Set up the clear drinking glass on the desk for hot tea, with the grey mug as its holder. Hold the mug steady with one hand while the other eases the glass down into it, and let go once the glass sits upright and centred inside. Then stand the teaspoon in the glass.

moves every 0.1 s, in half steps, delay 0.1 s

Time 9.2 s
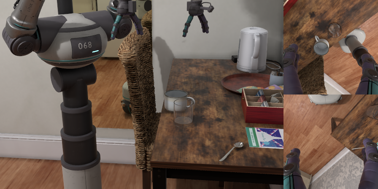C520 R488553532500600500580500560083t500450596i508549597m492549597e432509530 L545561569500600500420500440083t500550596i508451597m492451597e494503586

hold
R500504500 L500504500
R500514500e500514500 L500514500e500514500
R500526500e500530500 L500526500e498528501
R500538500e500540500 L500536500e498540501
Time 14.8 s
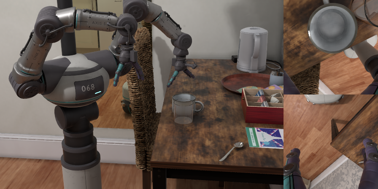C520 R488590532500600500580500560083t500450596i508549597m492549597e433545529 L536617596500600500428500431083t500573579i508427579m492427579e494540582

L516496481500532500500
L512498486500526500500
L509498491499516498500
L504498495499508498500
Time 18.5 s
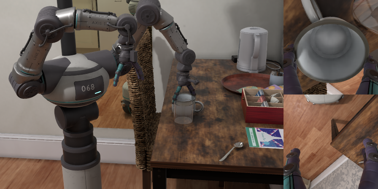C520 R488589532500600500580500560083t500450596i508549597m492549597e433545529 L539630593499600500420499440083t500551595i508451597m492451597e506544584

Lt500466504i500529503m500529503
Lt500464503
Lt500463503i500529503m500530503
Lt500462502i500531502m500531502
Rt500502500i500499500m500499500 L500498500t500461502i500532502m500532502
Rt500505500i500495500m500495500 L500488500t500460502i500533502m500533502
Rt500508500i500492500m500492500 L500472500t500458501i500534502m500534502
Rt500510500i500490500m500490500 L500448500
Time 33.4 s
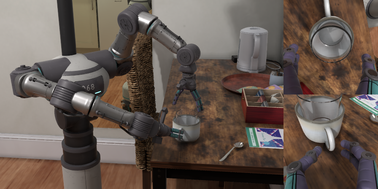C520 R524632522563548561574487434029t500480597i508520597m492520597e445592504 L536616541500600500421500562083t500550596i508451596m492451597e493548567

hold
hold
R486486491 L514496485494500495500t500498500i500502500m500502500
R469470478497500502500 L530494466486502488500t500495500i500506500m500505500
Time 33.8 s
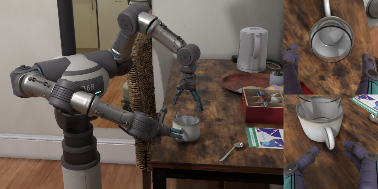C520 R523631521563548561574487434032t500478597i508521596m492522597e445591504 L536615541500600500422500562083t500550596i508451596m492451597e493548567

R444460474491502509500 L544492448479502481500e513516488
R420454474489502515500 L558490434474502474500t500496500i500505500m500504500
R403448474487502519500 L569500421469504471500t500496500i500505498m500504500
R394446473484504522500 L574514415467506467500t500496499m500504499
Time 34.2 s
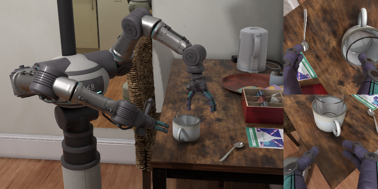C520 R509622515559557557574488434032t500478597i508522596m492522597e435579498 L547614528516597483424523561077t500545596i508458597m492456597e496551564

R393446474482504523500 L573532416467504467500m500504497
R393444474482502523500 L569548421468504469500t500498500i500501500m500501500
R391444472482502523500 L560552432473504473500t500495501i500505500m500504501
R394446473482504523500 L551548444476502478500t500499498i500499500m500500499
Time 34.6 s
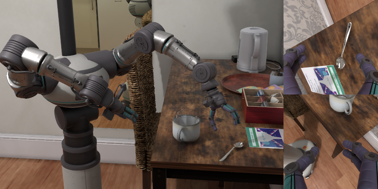C520 R485611509550573547574492433032t500478597i508522596m492522597e416559500 L563622510536584461435553555069t500541596i508461595m492460596e506563560

R404450476482502520500 L536536457483502483500t500500498
R419458480484502519500 L525524472489502488500
R438470486488502514500 L512512486493500493500
R459478490494502509500
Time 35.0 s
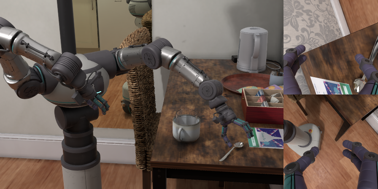C520 R466601504540584536573494432032t500478597i508522596m492522597e401548508 L570629501544575451443566549068t500540594i508461595m492461595e512575557

R478488494496500505500
L500500500
hold
hold
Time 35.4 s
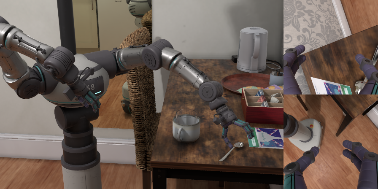C520 R462599503538586534573494432032t500478597i508522596m492522597e397547511 L571629501545574451443567548068t500540594i508460595m492461595e513576557

L500514500
L500528500
L503530500
L501528502
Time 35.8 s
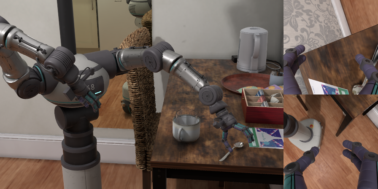C520 R462599503538586534573494432032t500478597i508522596m492522597e397547511 L571633501545574451443567548068t500540594i508460595m492461595e513578556

L500526500
L498522501503502500500
L493512507506504501500
L487506512508506501500
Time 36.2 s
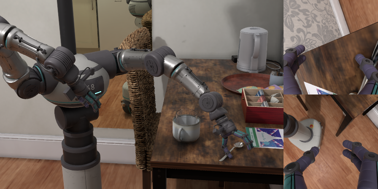C520 R462599503538586534574494432032t500478597i508522596m492522597e397547511 L571638501544575451443566550068t500540594i508460595m492461595e514582556

L485502513511506502500
L483502514514506502500
L483502517514508502500
L482502516514508502500t500503500
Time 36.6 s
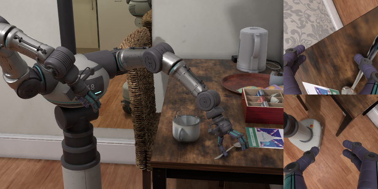C520 R462599503538586534574494432032t500478597i508522596m492522597e397547511 L567639504541580456445560558067t500538594i508460595m492461595e513579556

L483504514512506503500
L483504514512506503500t500503500
L483504517514508502500t500504499
L483502517514508502500t500505499
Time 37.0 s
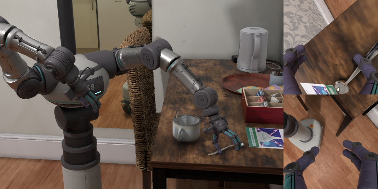C520 R462599503538586534574494432032t500478597i508522596m492522597e397547511 L563639508537585462447553566066t500537594i508460595m492461595e511576556

L485504513512506503500
L488500511510506503500t500505499
L491482509508504501500
L496466505508504501500
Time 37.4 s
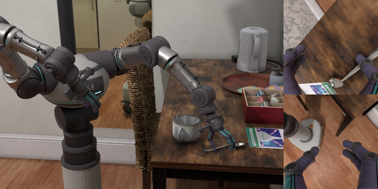C520 R462599503538586534574494432032t500478597i508522596m492522597e397547511 L560639511533589468449546573070t500541594i508460595m492461595e510573556

L497478510518510504500t500499501
L498498514531518505500t500497501
L497510520539522506500
L495512521540522508500
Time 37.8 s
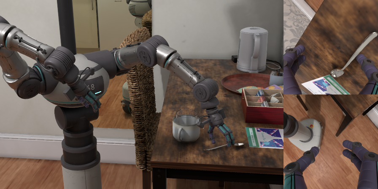C520 R462599503538586534573494432032t500478597i508522596m492522597e397547511 L560636513528594481456531585070t500541594i508460595m492461595e509573555

L495512521540522508500
L497512520537520508500
L496508515529514506500
L497504510518510504500
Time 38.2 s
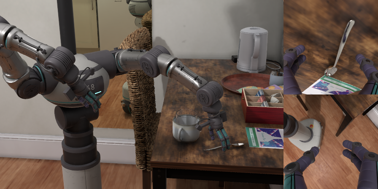C520 R462599503538586534573494432032t500478597i508522596m492522597e397547511 L559639518522598505469502595069t500540594i508460595m492461595e511581553

L499502506508506501500
hold
hold
L498500501t500498498i500502498m500502498
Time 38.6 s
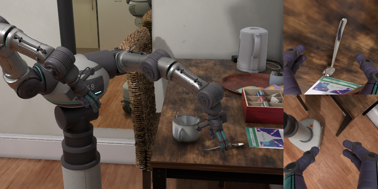C520 R462599503538586534574494432032t500478597i508522596m492522597e397547511 L558639519521597510473496596069t500540594i508460595m492461595e511584553

L498500501500502503500t500495495i500505495m500505495
L498502501500504503500t500492491i500509492m500509492
L500502503500504503500t500490492i500510492m500510492
L500500503500504503500t500490494i500510494m500510494
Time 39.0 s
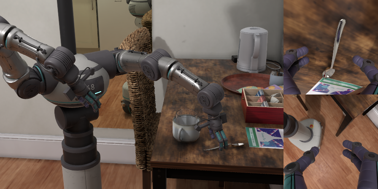C520 R462599503538586534574494432032t500478597i508522596m492522597e397547511 L558640519520598509475496597054t500533588i508468589m492468589e511584553

L498500504498502504500t500491497i500510497m500510497
L498502504498502504500t500492499i500510499m500510499
L498502504500504503500t500491500i500505500m500505500
L500502503500504503500t500493500i500505499m500505500
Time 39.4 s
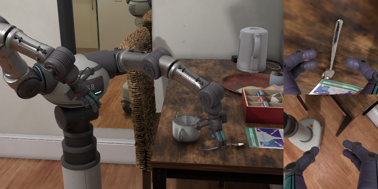C520 R462599503538586534574494432032t500478597i508522596m492522597e397547511 L558640520517598508477496597032t500523584i508479585m492479585e512583554

L500500503500504503500t500498499i500501499m500500499
L498500504t500498499i500503499m500502499
L498500504500502503500t500502500i500503500m500503500
L500502503498504504500t500499500
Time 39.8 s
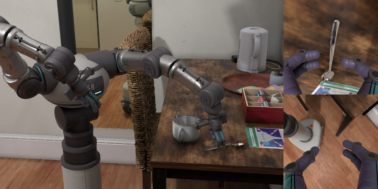C520 R462599503538586534574494432032t500478597i508522596m492522597e397547511 L557640521516598507479496598025t500518583i508482584m492482584e512582554

L500502503i500502500m500502500
L500500503500502503500t500495498i500504498m500504498
L497500502500502503500t500498500i500501500m500501500
Lt500498500i500502500m500502500
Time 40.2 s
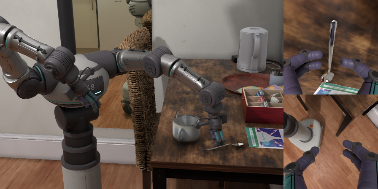C520 R462599503538586534573494432032t500478597i508522596m492522597e397547511 L557641521513599506481496598020t500516583i508486584m492485584e513582555

L500500500500502500500t500501501i500498501m500498501
hold
hold
L501506502494500499500
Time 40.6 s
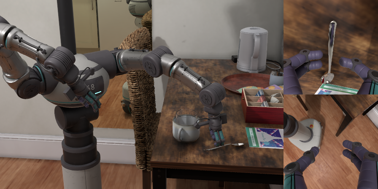C520 R462599503538586534574494432032t500478597i508522596m492522597e397547511 L557641521513599506483496598021t500516584i508485585m492484585e513582555

L502514503492498499500
L502516503489498498500
L503516500489498498500
L503516500492500499500
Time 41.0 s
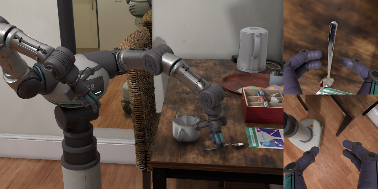C520 R462599503538586534574494432032t500478597i508522596m492522597e397547511 L558644522514599499482503598021t500517584i508484585m492484585e513580555

L501514502
L498508501
hold
L500500500
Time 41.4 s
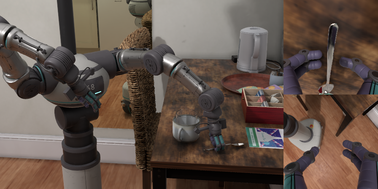C520 R462599503538586534573494432032t500478597i508522596m492522597e397547511 L558646522514599497482506598021t500517584i508484585m492484585e513580556

hold
Lt500498500i500502500m500502500
Lt500494500i500505500m500505500
hold
Li500505500m500505500
Lt500498500i500505500m500505500
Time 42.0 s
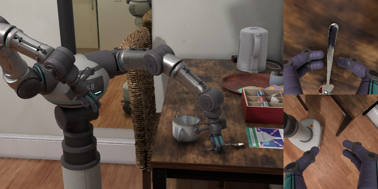C520 R462599503538586534574494432032t500478597i508522596m492522597e397547511 L558646522514599497482506598014t500512584i508487585m492487585e514580556

Lt500498500i500505500m500505500
Lt500498500i500505500m500505500
Lt500497500i500505500m500505500
Lt500496500i500505500m500505500
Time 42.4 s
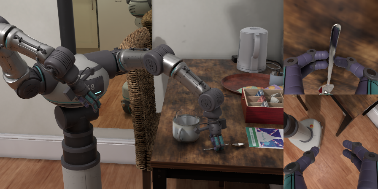C520 R462599503538586534573494432032t500478597i508522596m492522597e397547511 L558646522514599497482506598006t500510584i508493585m492492585e514580556

Lt500499499i500501499m500501499
Lt500495496i500504497m500504497
Lt500492493i500507494m500507494
Lt500491493i500508495
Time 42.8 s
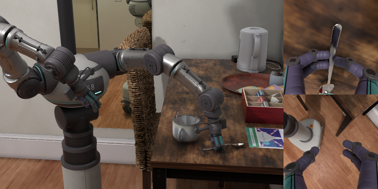C520 R462599503538586534574494432032t500478597i508522596m492522597e397547511 L558646522514599497482506598003t500509583i508494585m492494585e513580556

Lt500492496m500507496
Lt500495498i500504499m500504499
Lt500498499i500502499m500502500
Lt500497499
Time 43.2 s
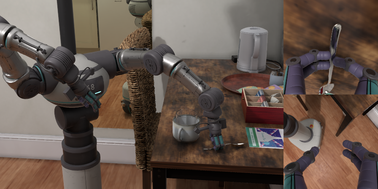C520 R462599503538586534574494432032t500478597i508522596m492522597e397547511 L558646522515599497482506598002t500508583i508495584m492495584e513580556

L500500500
L500494500
L500484500
L500472500i500503499
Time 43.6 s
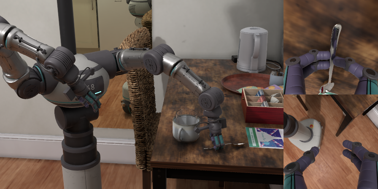C520 R462599503538586534574494432032t500478597i508522596m492522597e397547511 L558645522514599497482506598003t500508584i508495584m492495585e513580556

L500462500t500496497m500503498
L500462500t500495497i500503500m500504498e490480500
L500468500t500494496i500503499
L500480500
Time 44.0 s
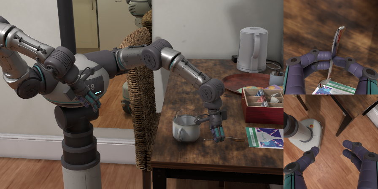C520 R462599503538586534573494432032t500478597i508522596m492522597e397547511 L558638521515599497482506598002t500509585i508496584m492495584e512576556

Lt500492495i500504499m500505498
hold
Lt500491493i500505499m500506497
L498496501
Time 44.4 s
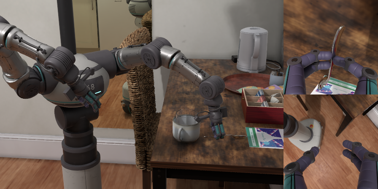C520 R462599503538586534574494432032t500478597i508522596m492522597e397547511 L558636522514599497482506598001t500508585i508496584m492496584e512575556

L492480506499500508500t500490491i500505498m500507496
L484458512498500521500
L476434518498498531500t500489490i500505498
L468416521496498540500t500488489i500506498m500506498
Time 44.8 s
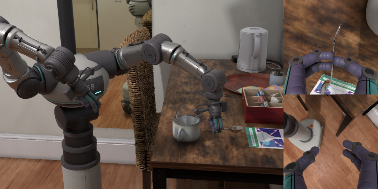C520 R462599503538586534574494432032t500478597i508522596m492522597e397547511 L555630523504600496481505598000t500508585i508498583m492498583e512572558

L465408523495500545500
L463408524498500548500
L458420528498500548500
L451436531496500550500
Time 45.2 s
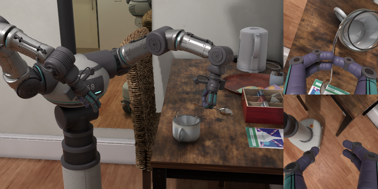C520 R462599503538586534573494432032t500478597i508522596m492522597e397547511 L547611528471595493479500598000t500507585i508498584m492498583e516566565

L446456534496500550500
L444470535498500548500
L446476534499500547500
L449480532499500543500
